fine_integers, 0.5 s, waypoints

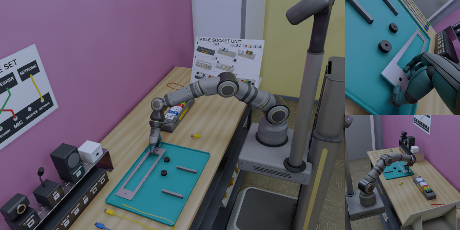R 526 295 13, 0 -4 -100, 2 100 -4, 22, tips 13 15 90, 14 63 91, 5 37 59. Base. Camera -51 1167 900, 40 -73 -56, -90 -42 -10
52574,29492,1280,-279,-31392,630,2172,1340,1544,9040,1354,6296,9111,502,3655,5927,0,0,0

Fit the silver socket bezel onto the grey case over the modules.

52240,27701,2580,-415,-31338,1316,671,1375,2396,8871,1479,5425,8898,503,3658,5694,-2,8,0
